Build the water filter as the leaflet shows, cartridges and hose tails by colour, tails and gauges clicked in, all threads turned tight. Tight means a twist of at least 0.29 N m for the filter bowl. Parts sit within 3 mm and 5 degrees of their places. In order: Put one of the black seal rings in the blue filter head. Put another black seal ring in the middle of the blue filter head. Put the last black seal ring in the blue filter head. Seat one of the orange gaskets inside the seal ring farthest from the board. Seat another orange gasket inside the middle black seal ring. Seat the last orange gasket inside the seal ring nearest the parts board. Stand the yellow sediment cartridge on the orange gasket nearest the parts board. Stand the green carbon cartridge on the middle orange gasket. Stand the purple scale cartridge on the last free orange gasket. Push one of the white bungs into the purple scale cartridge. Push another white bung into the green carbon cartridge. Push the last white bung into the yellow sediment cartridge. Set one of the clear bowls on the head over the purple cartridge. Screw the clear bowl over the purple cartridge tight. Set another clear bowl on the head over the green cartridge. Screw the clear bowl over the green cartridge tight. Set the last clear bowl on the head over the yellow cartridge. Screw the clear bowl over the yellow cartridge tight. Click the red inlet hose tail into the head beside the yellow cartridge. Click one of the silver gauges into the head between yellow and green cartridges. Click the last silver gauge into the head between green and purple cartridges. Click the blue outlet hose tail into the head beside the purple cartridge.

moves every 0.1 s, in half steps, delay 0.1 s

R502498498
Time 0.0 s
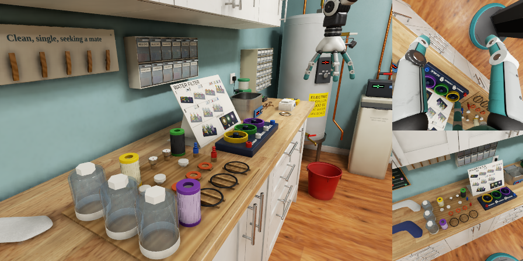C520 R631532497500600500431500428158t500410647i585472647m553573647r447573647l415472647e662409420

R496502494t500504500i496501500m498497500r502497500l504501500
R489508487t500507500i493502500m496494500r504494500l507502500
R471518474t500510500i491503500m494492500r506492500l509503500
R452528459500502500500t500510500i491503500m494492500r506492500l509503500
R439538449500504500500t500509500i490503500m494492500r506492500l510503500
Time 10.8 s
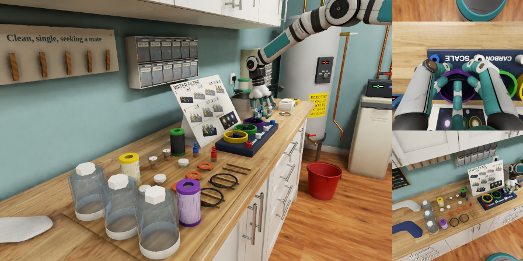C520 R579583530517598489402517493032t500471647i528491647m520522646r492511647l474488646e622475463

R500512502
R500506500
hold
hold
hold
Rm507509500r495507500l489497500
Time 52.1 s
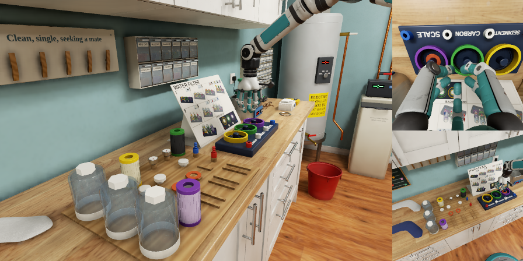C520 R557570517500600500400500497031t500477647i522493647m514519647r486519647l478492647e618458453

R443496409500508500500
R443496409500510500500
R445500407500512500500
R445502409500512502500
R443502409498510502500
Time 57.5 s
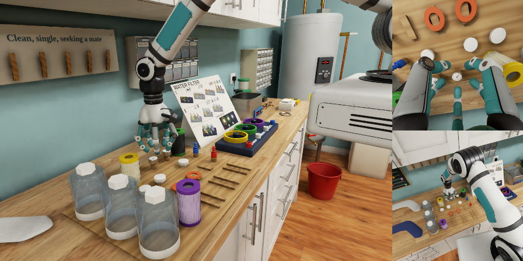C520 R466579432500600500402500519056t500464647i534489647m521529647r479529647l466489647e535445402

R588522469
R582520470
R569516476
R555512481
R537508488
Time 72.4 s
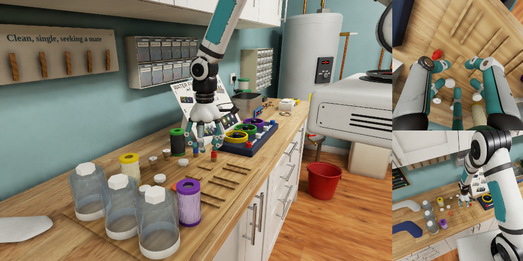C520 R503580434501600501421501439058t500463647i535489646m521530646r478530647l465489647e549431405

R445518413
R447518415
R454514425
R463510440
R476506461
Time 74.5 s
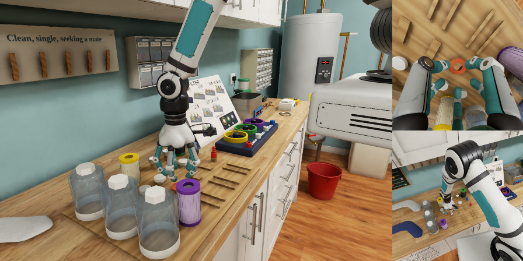C520 R483586405500600500422500437058t500463647i535489646m521530646r478530647l465489647e536438390

R504544498
R502550500
R504540500
R504522500
R504508500
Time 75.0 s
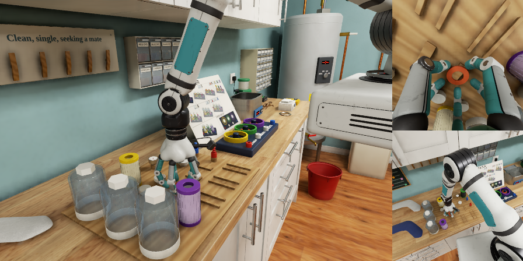C520 R483597405501600500422500437058t500463647i535489646m521530646r478530647l465489647e531445392

hold
R502498500
hold
Rt500502500i499500500m500499500r501498500l502501500
Rt500506500i496501500m498496500r503496500l505502500
R500498498r503496500
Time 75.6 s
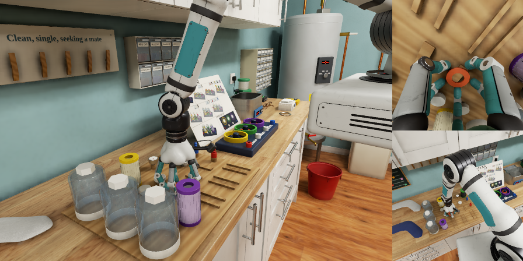C520 R483599405500600500422500437056t500464647i535489646m521530646r479529647l466489647e530446392

Ri496501500m497496500
Rt500502499i497501499m498498499r502497499l504502498
Rt500500499i496502500m499499500r501499500l503501499
Rl503502499
R502496500i496502499
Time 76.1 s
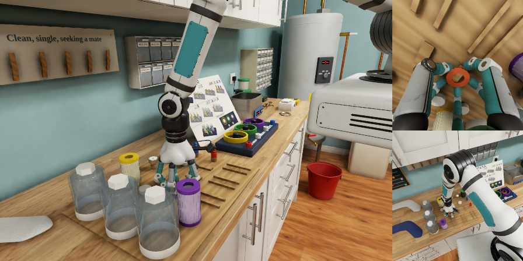C520 R483599405500600500422500437046t500469646i532489647m519526646r482525647l469489647e530447392

R502486500t500502500i495502498m498498499r502497499l504502499
R502470502t500504499i493503497m497495498r504495497l506503497
R506444506l505502498
R511426513r504495498
R524428529t500503499m497497499r503496499
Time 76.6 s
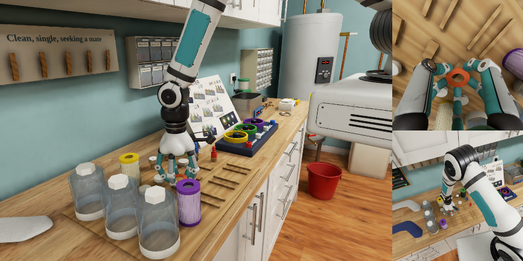C520 R483590406500600500422500437043t500470646i530490646m518524646r483523646l472491646e533442391

R535440550500504500500
R548456571500512500500
R558468583500520500500i497501499r502497499
R561478589500530500500t500502499m498497499r502498499l502500499
R561484591500536500500t500501500i498501499m499498499r501499499l501500500
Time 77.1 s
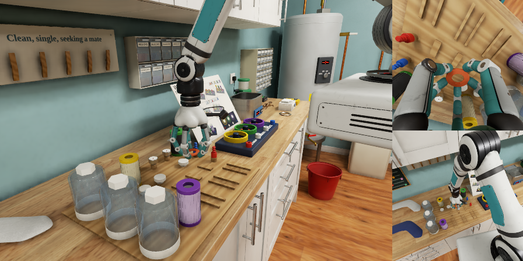C520 R495577423500600500415499447042t500471646i529490646m517524646r483523646l472491646e546430397

R561488591502538498500i499500500
R561490589502536498500
R563494590500534500500m499499500r501500500
R563498592500532500500t500501500i500501500l501500500
R563502592502528500500r500501500l500500501
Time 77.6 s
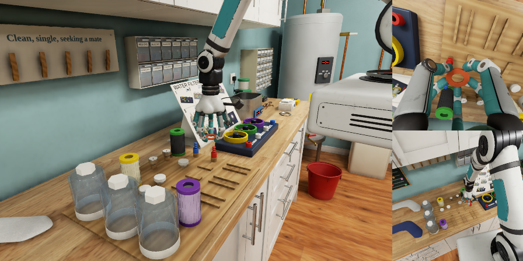C520 R511575448500600499402499478043t500470646i529490646m518525646r483523646l472490646e555428410

R561504591502522500500m500500499
R561506591500514500500t500500499i500499500
R561512589500508498500l500500499
R561516587502504498500
R557518585502502500500t500501500i498501499m499498500r501498500l502501499
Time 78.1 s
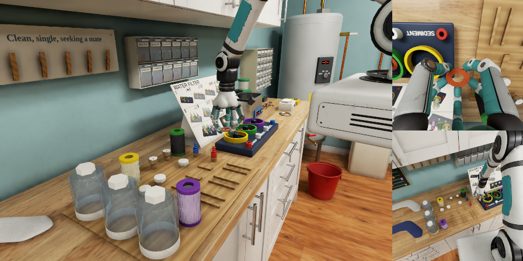C520 R528577473500600499400500494045t500470646i530490646m518525646r482524646l471490647e563432423

R550518573t500503499i496502498m497496499r503496498l504502498
R541516556i495502498r504495498l505502498
R528510538t500503499
R517506523l504501499
R508502508r503497499
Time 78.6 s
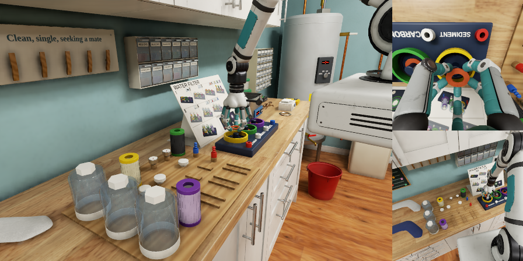C520 R538582489500600500400500494043t500471646i529490646m518524646r483523646l472491646e569439433

hold
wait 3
Ri498501499r502498499l502500499
hold
R500500498
hold
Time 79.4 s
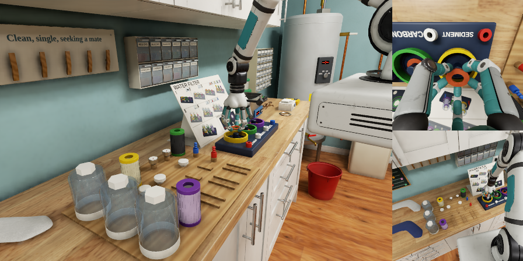C520 R539582490500600500400500494042t500471646i528490646m518524646r483523646l472491646e569440434

hold
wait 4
R502510500
R502520500i497500499m497496498r503497498l503501499
R502524498
R502524498
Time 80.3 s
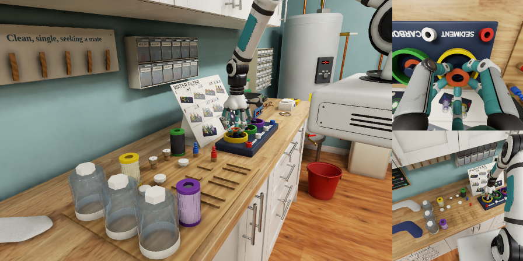C520 R539585490500600500400500494042t500471646i528490646m517524646r483523646l472491646e569441435

R502520498t500503499r502498499
R502514498
R502506500
R502504500
hold
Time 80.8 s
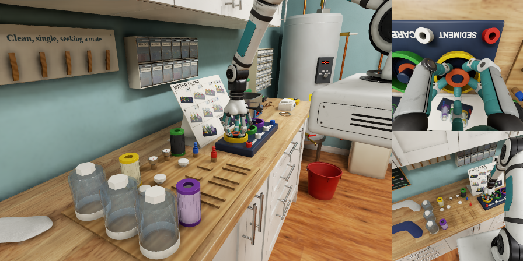C520 R539589490500600500400500494042t500471646i529489646m518524645r483523646l472491646e568444437

hold
Rt500502500i498501500m498498500r502498500l502500500
R502500498t500501500i499500500m499500500r500499500l501500500
R502498498t500499500i500500499m500501500r500500499l499500500
Ri500500499m500501500r500501500
R502498498t500499500i501500500m501501500r500501500l499500500
R502494498t500499500i501500500r499501500l499499500
R502486498t500498500i502499500m502502500r499502500l497499500
R502480498m501501500l498499500
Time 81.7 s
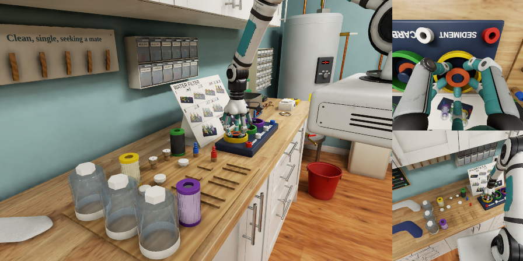C520 R539589490500600500400500494047t500469646i531488646m519525646r481525646l470490646e568444437

R502482498t500498500i501500500r499502500
R502488498t500498500m501501500r498502500l498500500
R500492500m501502500
Ri501501501m501502501
Rt500499501r499501501
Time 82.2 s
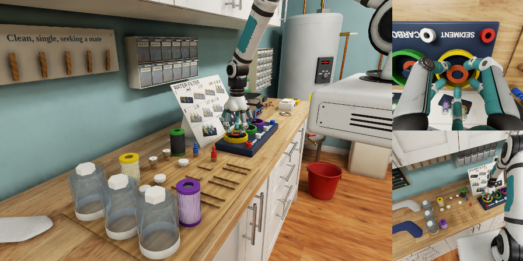C520 R539585490500600500400500494052t500466646i533488646m520527646r480528646l467489646e569442435

hold
Rt500501500i499501500m499499500r501500500l501500500
R502496498t500505500i495502500m497496500r503496500l504501501
R502494500t500508500i492503500m495494500r505493500l507502501
R502494500t500510500i490503500m494492500r506491500l510503500
Rt500506500i495502500m497496500r503496500l505502500
Rt500504500i495502500m497496500r503496500l505502500
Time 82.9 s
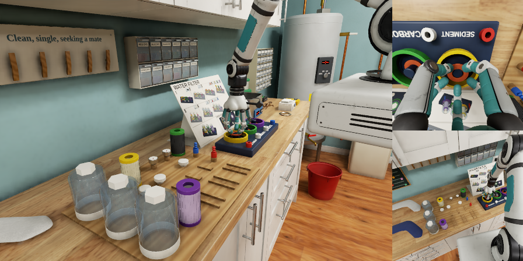C520 R539585490500600500400500494037t500474647i525492647m516522647r484522647l474492647e569441435

Rt500507497i491503496m495492496r506492496l509503496
R502500498t500501500i498500500m499499500r501499500l502500500
R502502498m500500501r501500500
Ri503499502m501502502r499502502l498499502
R502502500
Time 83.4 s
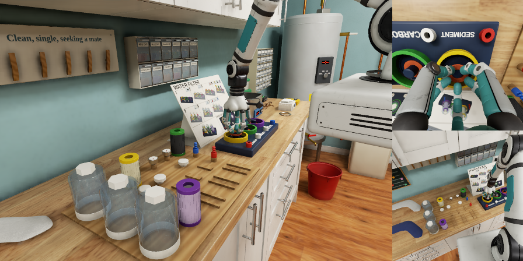C520 R539585490500600500400500494030t500477647i521493646m514519647r487518646l478493646e569441435

R502504500
R502506498
R500514498
R500526498
R502528500
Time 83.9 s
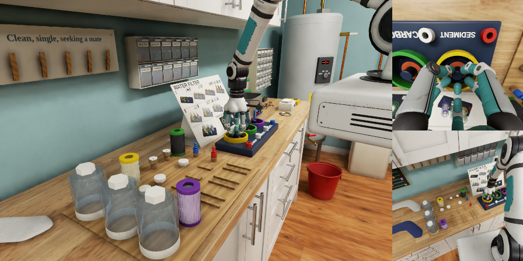C520 R539588490500600500400500494030t500477647i522493647m514519647r487519647l478493647e568443436

R502524500
R502524498
R502526496r499500500
R502530496i499501500
R502532498r499501500
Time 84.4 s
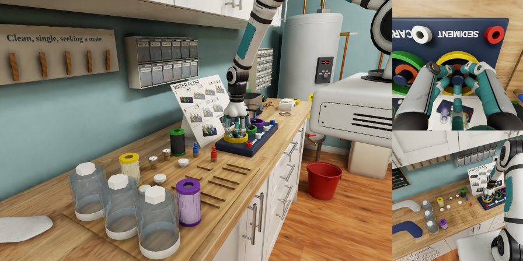C520 R539591490499600501400499494030t500476647i522492646m514518646r487518646l478492647e567446438

hold
Rl499502500
R504532496t500501500
hold
R504532498m500501501r499502501l499501501
R502528498t500498499i501501501m501503501r497504501l497500501
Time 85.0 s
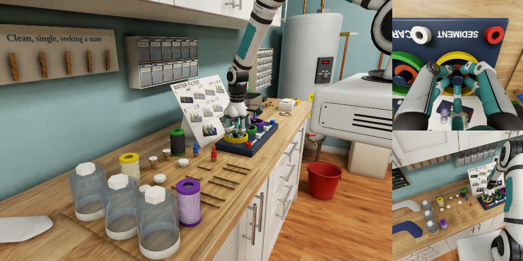C520 R539592490499600500400499494029t500477647i522492646m513518646r487518646l479493646e567447438

R502502498t500494499i505500502m504506501r495508501l492498501
R502476498t500489499i510499502m507510501r492512501l487497501
R502462500t500489500i515496501m511514501r489515501l483494501
R502456496t500490501i512496500m508510500r492510500
R498446492t500490501i511496499m506508500r494507500l491496500
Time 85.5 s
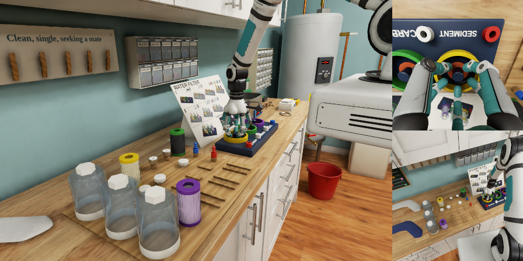C520 R539588490500600500400500494051t500467646i530491647m519527647r480528647l468491647e568443436

R489434487
R471436474r499502500
R454448459i502499500
R437462447
R427474436
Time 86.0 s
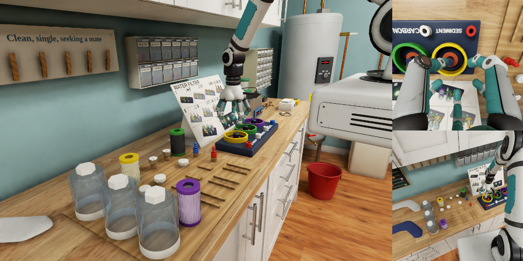C520 R532573485500600500400500494070t500457647i541487647m525535647r475535647l459487647e568433427

R424482432
R423486434
R421488434
R421490434
R423492434
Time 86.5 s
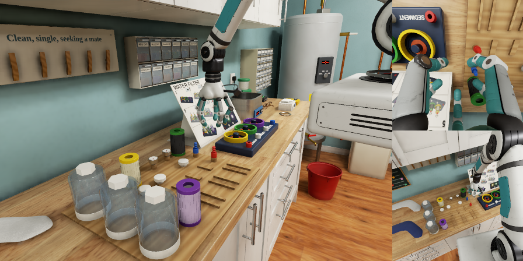C520 R511568467500600501400500494070t500457647i541487647m525535647r475535647l459487647e559430417

R423494434
R423496434
R421496434
R423496434
R423496434
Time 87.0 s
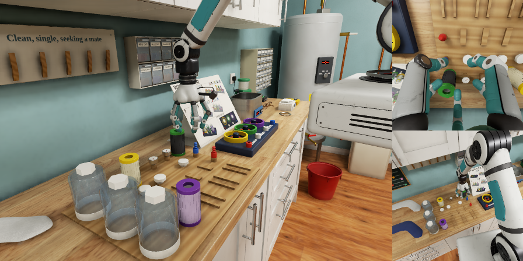C520 R489566449500600500400500494070t500457647i541487647m525535647r475535647l459487647e549432408

R423494434
R423496434
R423496434
R423496434
R425496436
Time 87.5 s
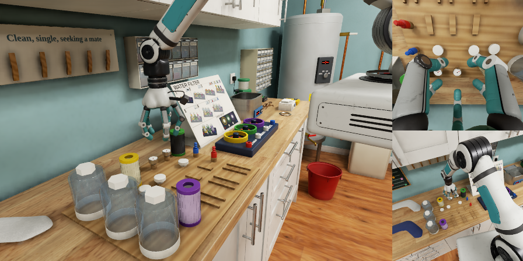C520 R466566430500600500400500494070t500457647i541487647m525535647r475535647l459487647e539438399

R427496438
R439496447
R452496459
R469498472
R483498483
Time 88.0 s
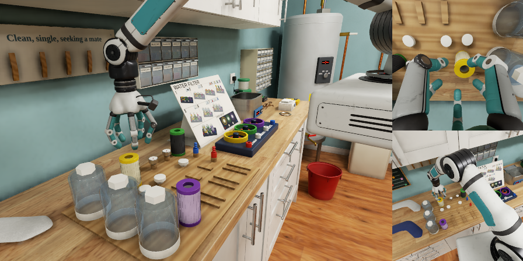C520 R448565415500600500400500494070t500457647i541487647m525535647r475535647l459487647e530446392

hold
hold
R504498500
hold
hold
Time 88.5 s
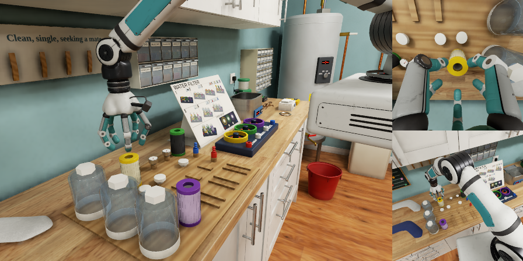C520 R445565413500600500400500494070t500457647i541487647m525535647r475535647l459487647e529448391

hold
hold
R506498502
hold
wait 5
R502512500
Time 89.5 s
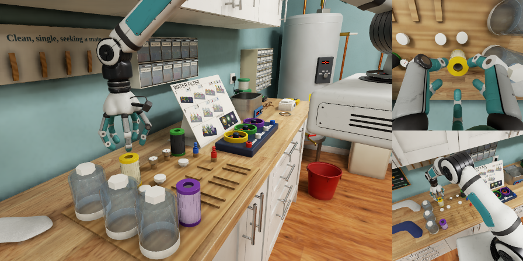C520 R445565413500600500400500494070t500457647i541487647m525535647r475535647l459487647e529448391

R502530498
R504548498
R504552500
R504542500
R502524500
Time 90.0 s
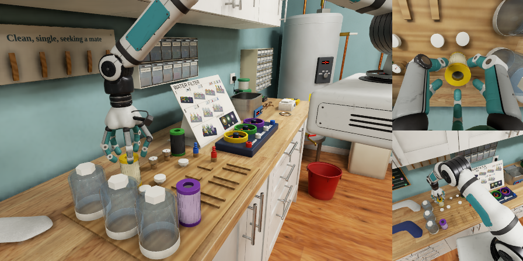C520 R445576413500600500400500494070t500457647i541487647m525535647r475535647l459487647e526453392

R502510500
hold
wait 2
Rt500504500i497501500m498496500r502497500l504501500
Rt500506500i495501500m497495500r503496500l505501500
Rt500506500m497495500r503496500l505501500
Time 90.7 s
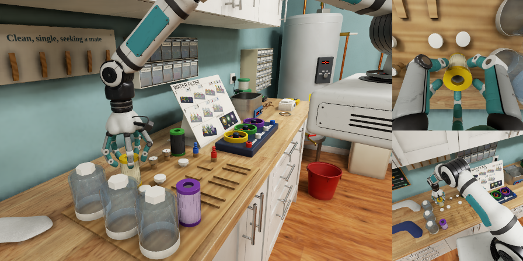C520 R445579413500600500400500494066t500459647i540488647m524533647r476534647l460487647e525455392

Rt500506500i495501500m496495500r503496500l505502500
Rt500506500i495501500m496495500r503496500l505502500
Rt500506500i495501500m496495500r503496500l505502500
Rt500501500i495502500m500499500r503496500l505502500
Rt500503498i498501499m498497498r502498499l502500499
Rt500513495i486505494m490485493r509487494l514504494
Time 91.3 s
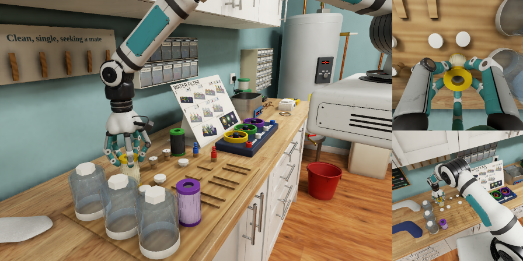C520 R445578413500600500400500494054t500465648i534489647m521529648r479529647l467490647e525455392

Rt500522490i473509486m482475485r517477486l526508486
Rt500528486i465511480m478469478r522470479l534511480
Ri466510481m478470479r521471480l533511481
R504490500
R504478500
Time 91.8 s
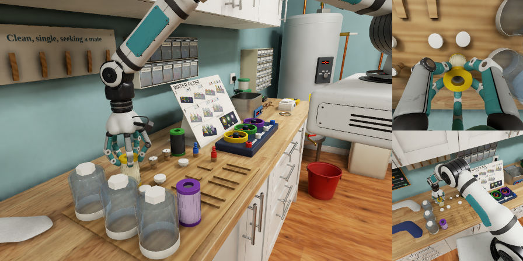C520 R445579413500600500400500494050t500468646i532490646m519527646r480528646l469490646e525455392

R508458502i467509481l532512481
R514438509
R527434521
R544442536
R561454549
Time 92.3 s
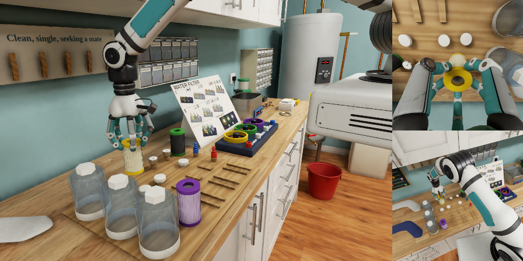C520 R449566416500600500400500494050t500468646i532490646m519527646r480528646l469490646e530447392

R573464560
R581474562
R583478565
R583482565
R581486566
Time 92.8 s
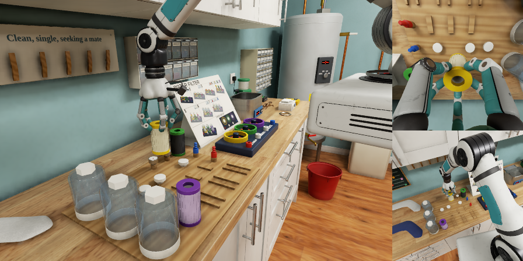C520 R469558433499600500400499494050t500468646i532490646m519527646r480528646l469490646e542434398

R581490566
R583490567i466508481m480469479l532513481
R585492565
R583494567
R583496567
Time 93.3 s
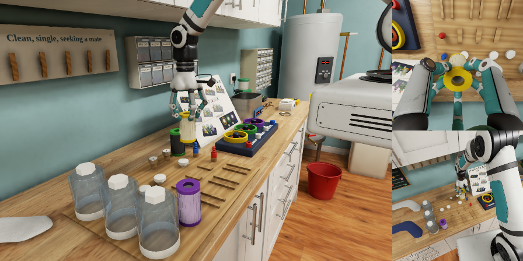C520 R491556451500600500400500494050t500468646i532490646m520527646r481528646l469490646e554427405

R583498567
R583500565
R583502565
R583504567
R583508567
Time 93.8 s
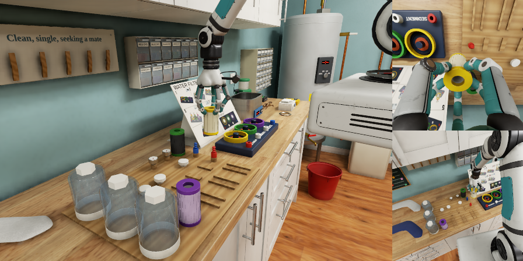C520 R513557469499600500400499494050t500468646i532490646m520527646r481528646l469490646e564425413

R581512564
R579512562
R571512554
R560510545m478470480r519470481l531512482
R542508532
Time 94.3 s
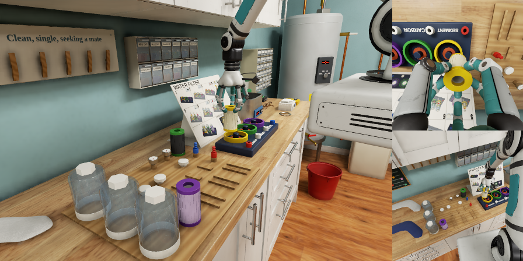C520 R534560486500600500400500494050t500468646i532490646m520527646r481528646l469490646e572427422

R527504521
R515500511
R508498502
hold
hold
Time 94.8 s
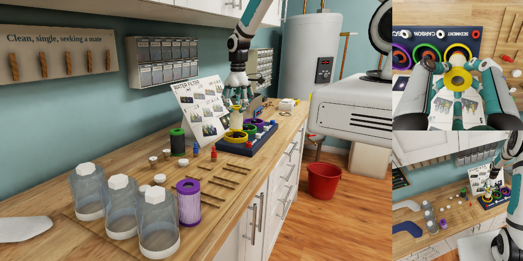C520 R539561490500600500400500494050t500468646i532490646m519527646r480527646l469490646e574428425

hold
hold
hold
R500498498
hold
hold
R502498498
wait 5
R502508498
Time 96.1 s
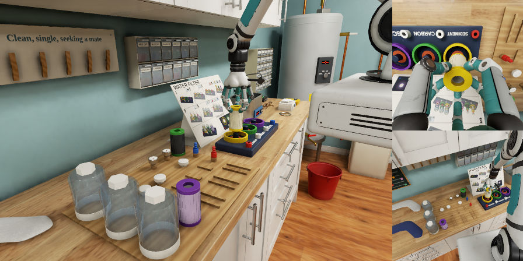C520 R539561490500600500400500494050t500468646i532490646m519527646r480527646l469490646e574428425

R504518498
R504524498i466507481m479470480
R502524500
R502524498
R502524498
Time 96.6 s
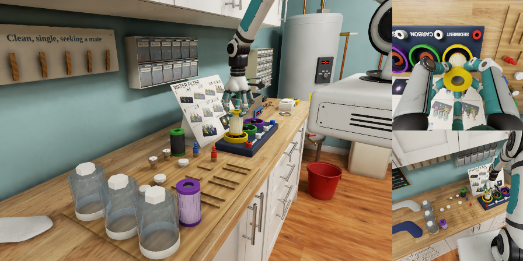C520 R539567490500600500400500494050t500468646i532490646m519527646r480527646l469490646e573431427

R502520498
R502514500
R500506500
hold
hold
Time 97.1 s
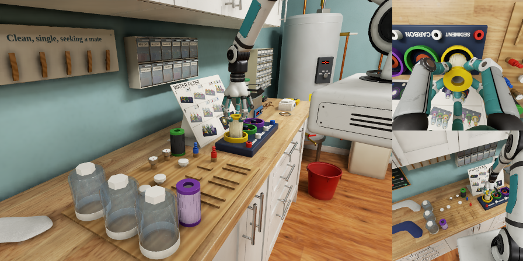C520 R539571490500600500400500494050t500468646i532490646m519527646r480527646l469490646e572433429

Rt500520491i473506487m483477487r515477487l524510488
R502500498t500507498i490502497m494492497r506492497l509504497
R502498498t500499500i500500501m500500501r500500501l500500501
Ri501500500m501500500r500501500l499500500
R502498498t500500499m500500499r500500499
R502494498t500500499i500500499m500500499r500500499l500500499
R502484498t500498499i502499499m501502499r498502499l498500499
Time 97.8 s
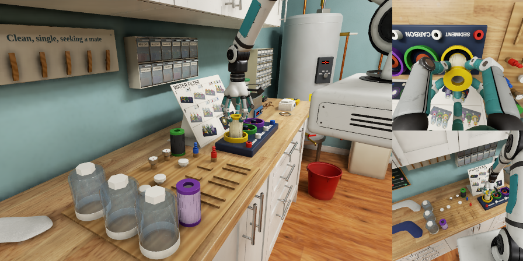C520 R539571490500600500400500494055t500465647i534489647m521529647r479529647l467489646e572433429

R502470498t500493500i506498500m504506500r496505500l493498500
R500448498t500491500i508497500m505507500r495506500l491497500
R498432498t500494500i505498500m503505500r497504500l494498500
R486434493t500498500i502499500m501502500
R473446489
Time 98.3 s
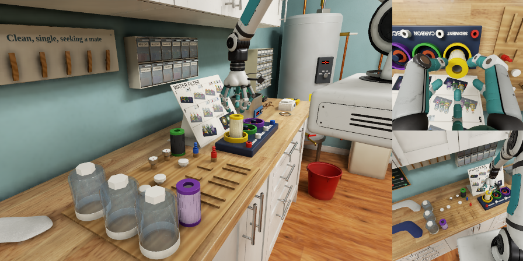C520 R538559490500600500400500494071t500457646i541487646m525535647r475535646l459487646e574428424

R451466483
R433484476
R417500472
R410512467
R408518467
